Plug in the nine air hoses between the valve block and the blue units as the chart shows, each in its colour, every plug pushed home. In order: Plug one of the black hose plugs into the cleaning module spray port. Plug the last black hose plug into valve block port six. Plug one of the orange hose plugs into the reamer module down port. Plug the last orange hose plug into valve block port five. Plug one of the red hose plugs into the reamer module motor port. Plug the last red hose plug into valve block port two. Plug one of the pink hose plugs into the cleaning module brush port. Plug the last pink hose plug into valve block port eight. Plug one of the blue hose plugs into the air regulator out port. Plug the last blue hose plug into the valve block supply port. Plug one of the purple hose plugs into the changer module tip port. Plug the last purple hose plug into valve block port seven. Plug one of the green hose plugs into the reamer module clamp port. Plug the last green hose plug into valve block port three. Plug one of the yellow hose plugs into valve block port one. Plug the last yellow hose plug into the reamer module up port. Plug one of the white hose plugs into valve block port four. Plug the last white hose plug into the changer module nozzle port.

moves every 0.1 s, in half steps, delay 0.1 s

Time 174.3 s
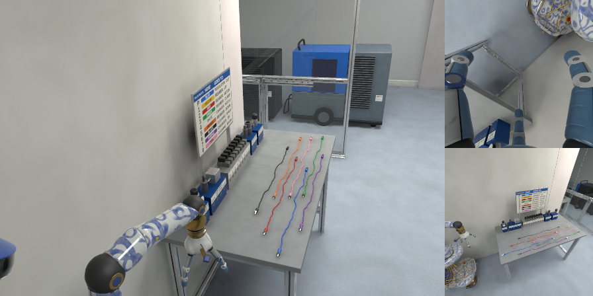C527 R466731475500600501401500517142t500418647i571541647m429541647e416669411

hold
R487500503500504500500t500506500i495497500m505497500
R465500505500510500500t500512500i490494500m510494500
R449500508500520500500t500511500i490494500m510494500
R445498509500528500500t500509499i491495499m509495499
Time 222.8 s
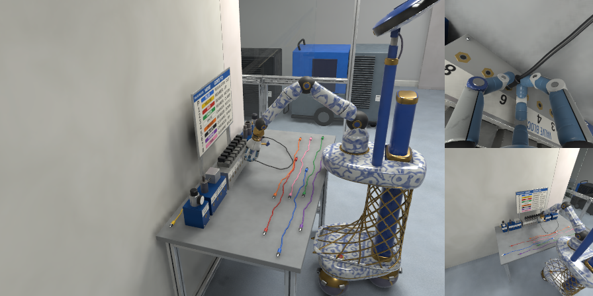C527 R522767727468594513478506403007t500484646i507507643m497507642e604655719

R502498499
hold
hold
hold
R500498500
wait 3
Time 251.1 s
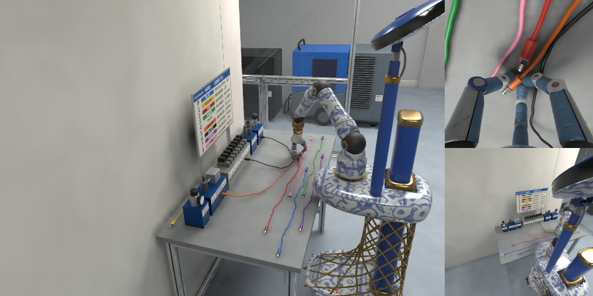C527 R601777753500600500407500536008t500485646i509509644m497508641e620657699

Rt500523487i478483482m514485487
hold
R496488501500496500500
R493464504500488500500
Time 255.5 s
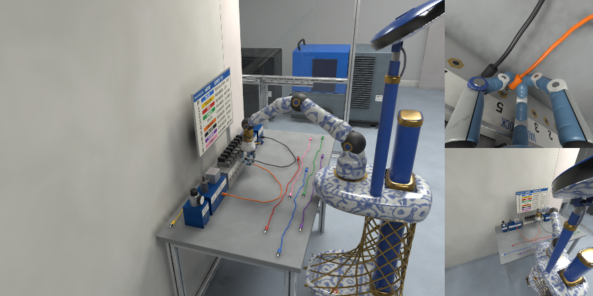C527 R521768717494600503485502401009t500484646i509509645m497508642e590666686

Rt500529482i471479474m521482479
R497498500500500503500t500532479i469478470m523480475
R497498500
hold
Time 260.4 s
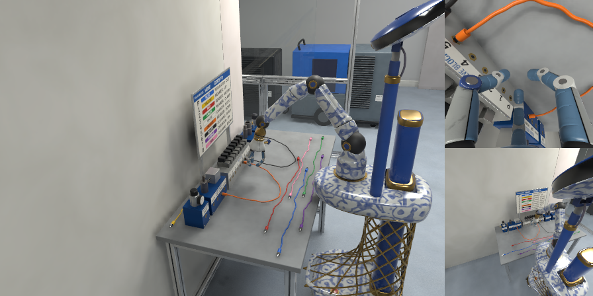C527 R527752683480598500523504403033t500475646i521512647m478513647e604642675

R494494391501468486500
R494496394501468486500
R495496396501466486500
R495496393503468487500
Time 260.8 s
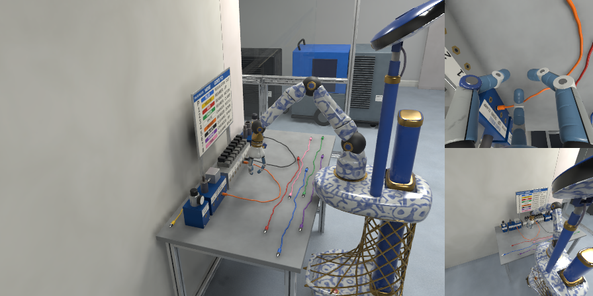C527 R526751660490600498546502411033t500475646i521512647m479513647e598642668

R495494399506470488500
R497494407504472489500
R497498427502478490500
R498498450502486493500
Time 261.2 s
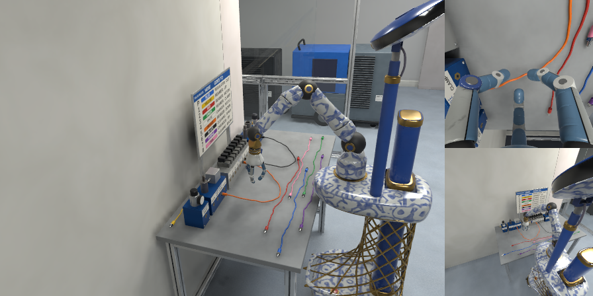C527 R525751641499600500562501422033t500475646i521512647m479513647e591644660

R498498476500492497500
hold
R500500500
R500500500500500500500
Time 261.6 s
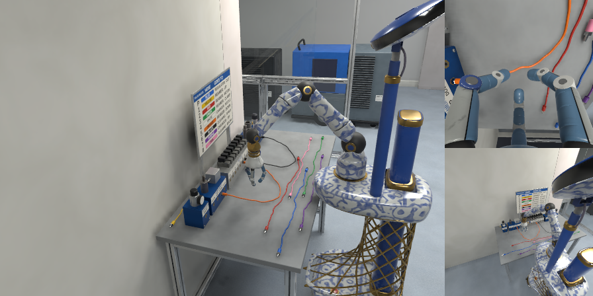C527 R525750638500600500565500424033t500475646i521512647m479513647e590644659

B500501500
B500508500
B500519500
B500530500
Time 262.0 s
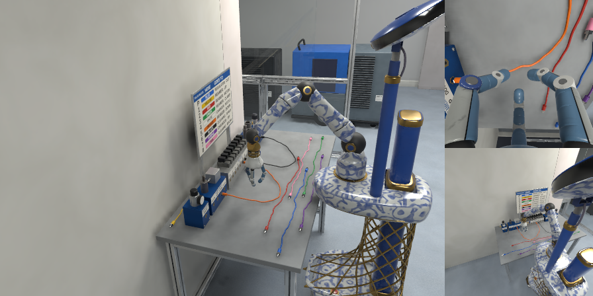C527 R523750635500600500565500424033t500475646i521512647m479513647e588644656

B500536500
B500536500
B500530500
B500520500
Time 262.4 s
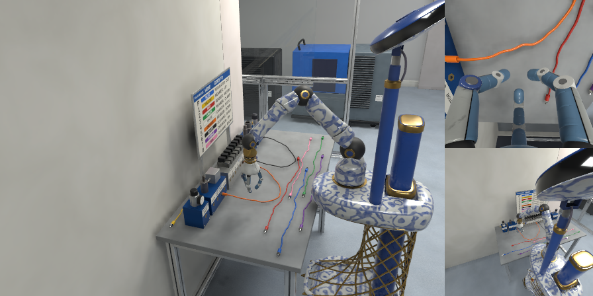C527 R518750621500600500565500424033t500475646i521512647m479513647e583644642

hold
hold
hold
hold
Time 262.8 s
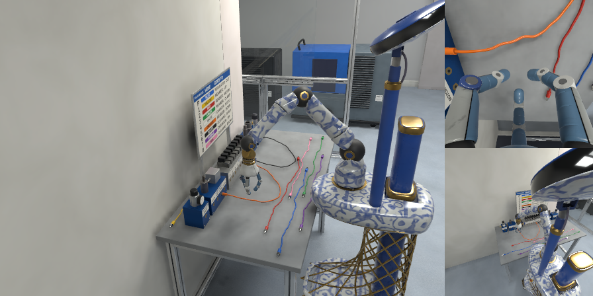C527 R517750619500600500565500424033t500475646i521512647m479513647e582644640

R506504479500496500500
R516506459500490500500
R521510437500480500500
R524512421500472500500
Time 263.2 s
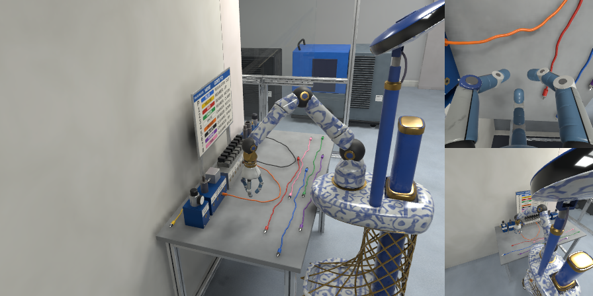C527 R520752611500600500571500429033t500475647i521512647m479513647e582644637

R529516415500468500500
R530518414500468500500
R529522415500468500500
R525526417500468500500
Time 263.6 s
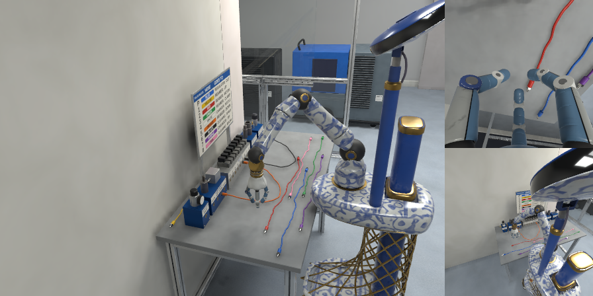C527 R525756593500600501585501448033t500475647i521512647m479513647e578645630

R525536426497470500500
R520542440497472500500
R513542466500478500500
R506536485500484500500
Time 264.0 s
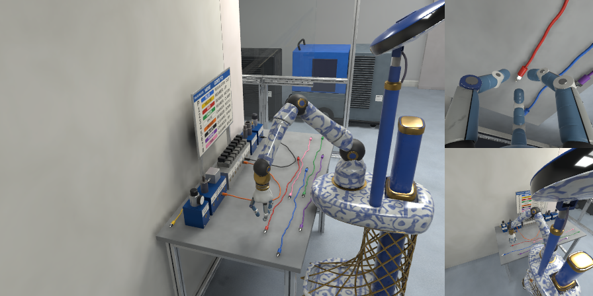C527 R529764580500600501594500466033t500475646i521512647m479513647e573649624

R502522499498492501500
R500506500498496501500
R500500500
hold
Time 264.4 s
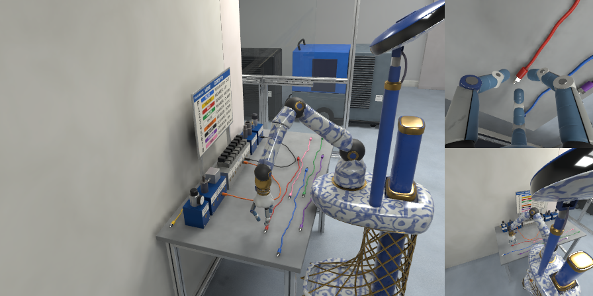C527 R529767580500600500595500470033t500475647i521512647m479513647e571651624

R503504500
R512522496500502500500
R520540489500504500500
R515544490
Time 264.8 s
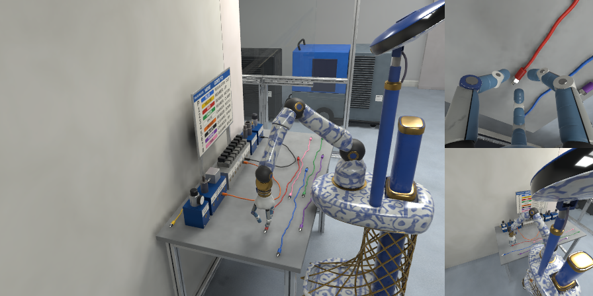C527 R532772579500600500595500469033t500475646i521512647m479513647e570652622

R506534498
R501524502
R500516500
hold
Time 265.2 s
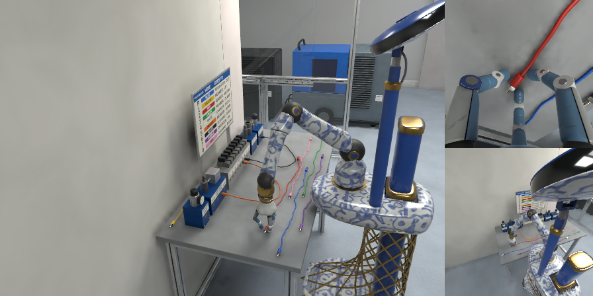C527 R532778578500600500595500468033t500475647i521512647m479513647e567655621

hold
Rt500503500i497499500m502498500
Rt500505500i495498500m504497500
Rm504497500
Rt500505500i496497500m505497500
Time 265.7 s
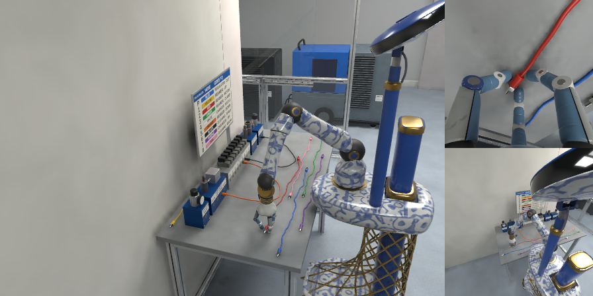C527 R532778578500600500595500468025t500480646i517510647m482510647e567655621

Rt500505500i496497500m505498500
Rt500505500i496497500m505498500
Rt500499500i495497500m500500499
Rt500508496i490494495m509494495
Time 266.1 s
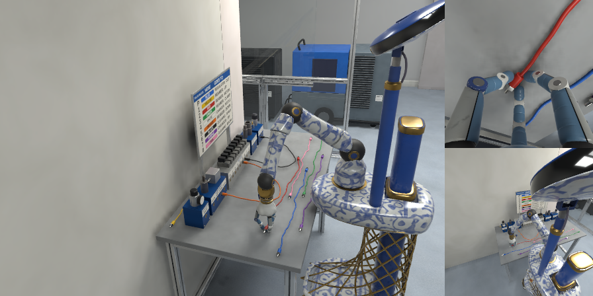C527 R532777578500600500595500468019t500482647i515509647m485510647e568655621

Rt500521489i476486484m524485484
R500502500t500530482i468481472m532481474
Rt500524487i475484480m522485483
Ri478484482m517485486
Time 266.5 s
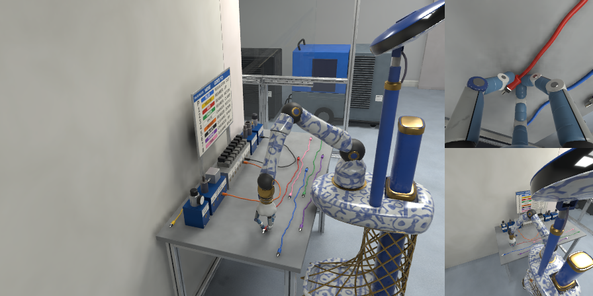C527 R532778578500600500595500468008t500484646i508508644m496507642e567655621

Rm517485486
hold
hold
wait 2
R494478502500508500500
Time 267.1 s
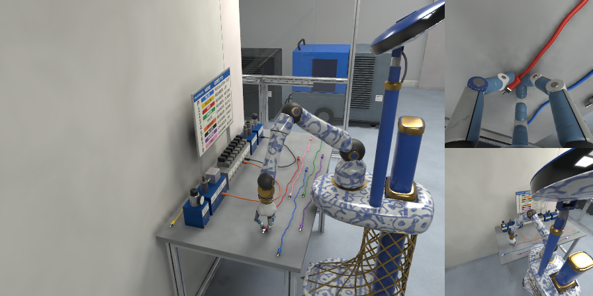C527 R532778578500600500595500468008t500484646i508508645m496507642e567655621

R488454504500516500500
R484440508500526500500
R479440512500534500500t500525486i476483480m518484484
R471444516500538500500t500527483i473481476m521483480
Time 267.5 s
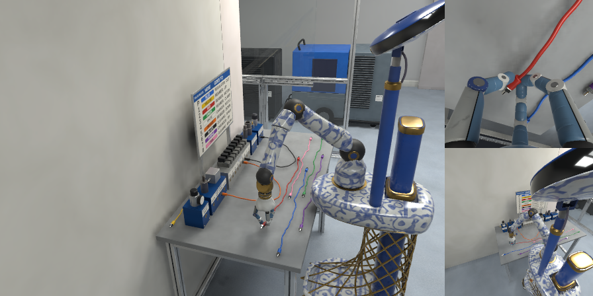C527 R530768580499600500589501455008t500484646i508508645m496507642e572650622

R466450522499538498500t500530480i471480472m524481476
R460458527499540498500t500531479i469479470m525480474
R454468532500538500500t500529481i471480473m523481477
R449478536501538502500t500523487i477483481m517484485
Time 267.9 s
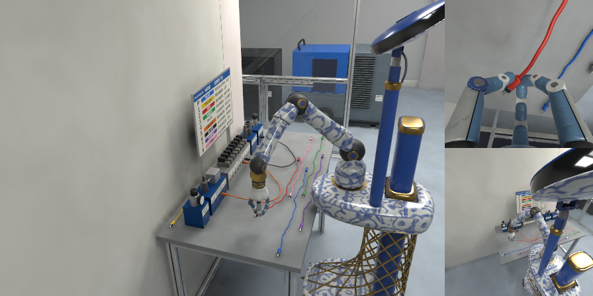C527 R522758585500600499573500432007t500485646i508508644m496508642e574647625

R448486537500538500500i478484482m517485485
R448494537500538500500m517485486
R449500539501538502500t500523487
R446504539501538502500
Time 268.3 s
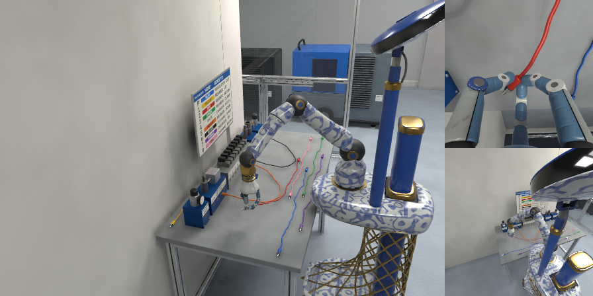C527 R511756593499600499551500414008t500484646i508508645m496508642e572651626

R446506539501538502500
R448510540501538502500
R449512539500538503500t500524486i476483480m518484484
R448516535500538503500i477483481
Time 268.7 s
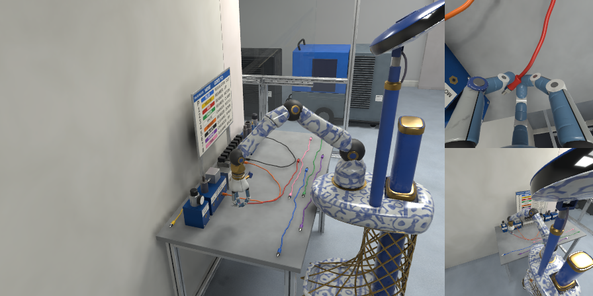C527 R500757601499600500525500403008t500484646i508508645m496508642e567657627

R448520535501538502500i476483480
R450526530501538502500
R452532529501538502500
R459534523501534502500t500527483i473481476m521482480
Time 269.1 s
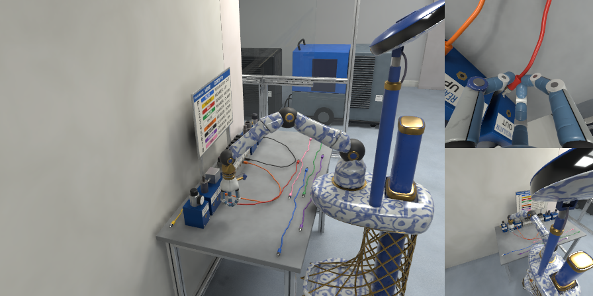C527 R489762608499600500498500400008t500484646i508508645m496508642e561667626

R469532515501528502500t500530481i471479472m524481476
R484520508t500531479i469479470m525480474
R494508502500506503500t500529481i471480473m523481477
Rt500523487i477483481m517484485
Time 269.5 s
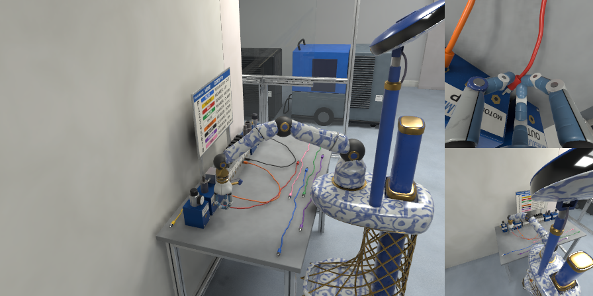C527 R484768611498600501482501402007t500485646i508508644m496508642e558673625

R502498499501500502500i478484482m516485485
hold
R498498501
R492500506
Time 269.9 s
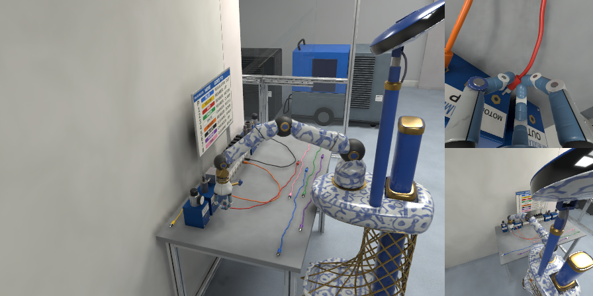C527 R484767611497600501481501402008t500484646i508508645m496508642e558672624

R486500509500502500500
R484500508
R484498505
R487500506
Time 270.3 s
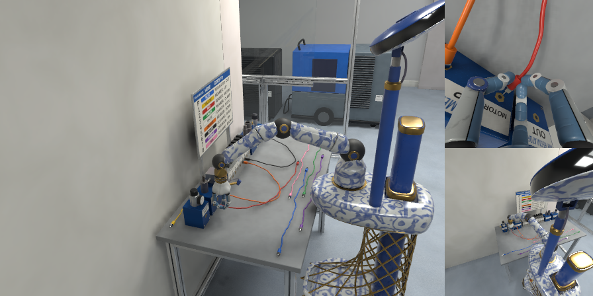C527 R481767612498600501480501402008t500484646i508508645m496508642e557676624

R488498504500500503500
R494500502503500510500
R494500502505500516500t500524486i476483480m518484484
R496500501504500512500t500527483i473481476m521482480
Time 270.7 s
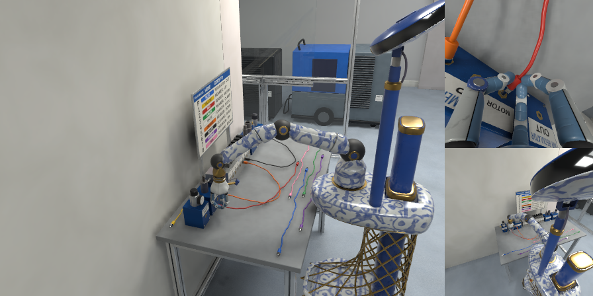C527 R479768613493600503480502402008t500484646i508508645m496508642e558674624

Rt500530481i470479472m524481477
Rt500531480i469479470m525480475
Rt500531479
R498498501501500504500m525480474
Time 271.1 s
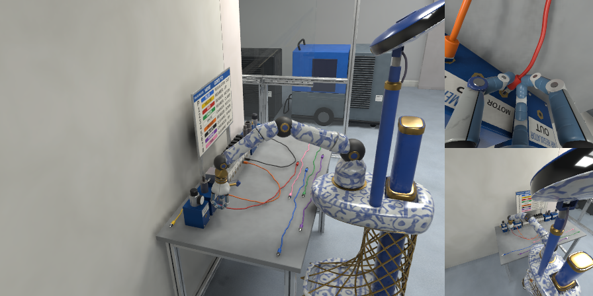C527 R479768613490599504480502402007t500484646i508508645m497508642e558673624

R498496501506502513500
R500492500510502525500
R502492499511500530500
R502494499510500528500
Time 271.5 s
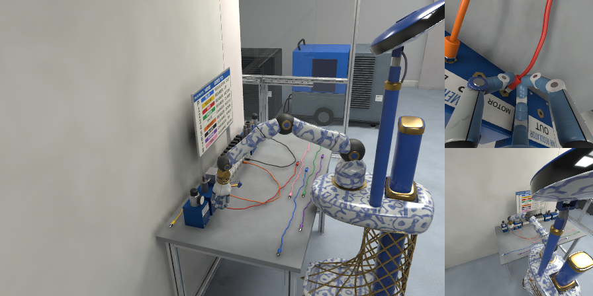C527 R479767613478597509479505402007t500485646i508508644m497508642e562665621

R500496500511502527500
R498494501509502524500
R494492502502500506500
R487492506497500490500
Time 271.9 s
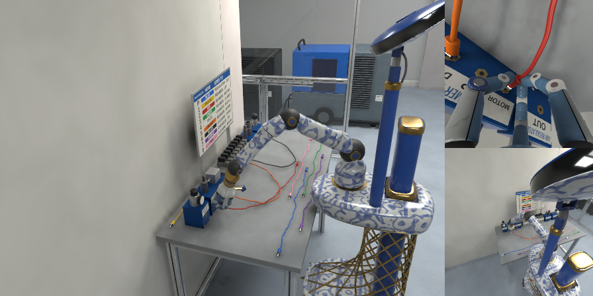C527 R479767613463592515477507403007t500484646i507508644m497508642e564660615

R481494508496500488500
R481496508
R479494509
R476496509
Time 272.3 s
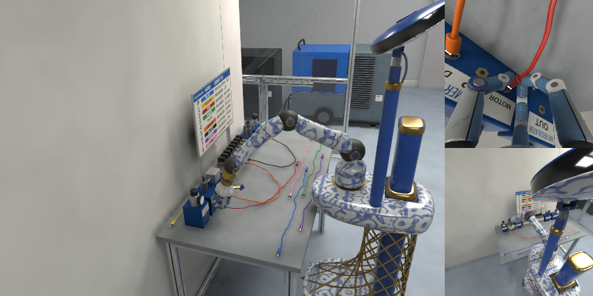C527 R478767613471595513478506403007t500484646i508508644m498508642e562664619

R476496509
R477496506
R491498502
R500498500
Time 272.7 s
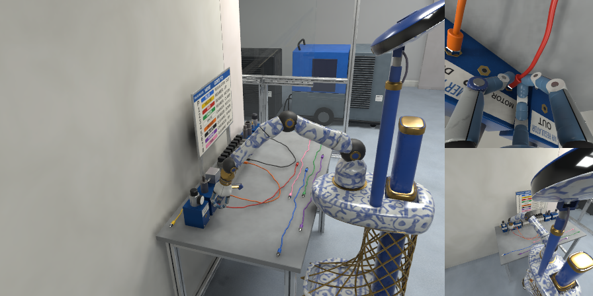C527 R477767614471595513477506403008t500484646i509508644m499508642e562664619

R504498499
R506498498
hold
hold
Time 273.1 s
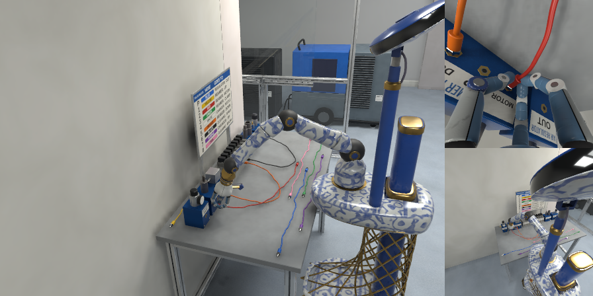C527 R477767614469594513477506403007t500484646i508507644m498508642e563663619

Rt500531480i470480472m524481475
Rt500523486i478484481m517486484
R502498499t500508495i495494495m501496497
Rt500497500i508502502m488504504
Rt500495500i511503502m486504504
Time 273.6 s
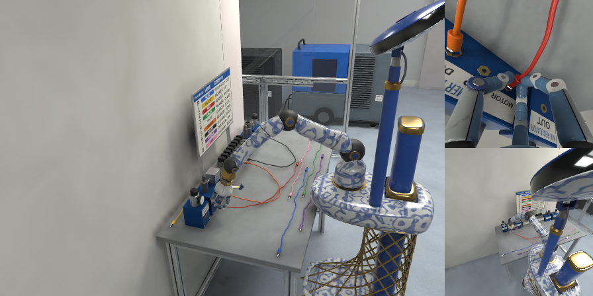C527 R477767614469594513478506403010t500482646i509508644m495508642e563663619

Rt500496501i512503503
Rm493501502
Ri502501501m496499501
Rt500501500i499500500m496499501
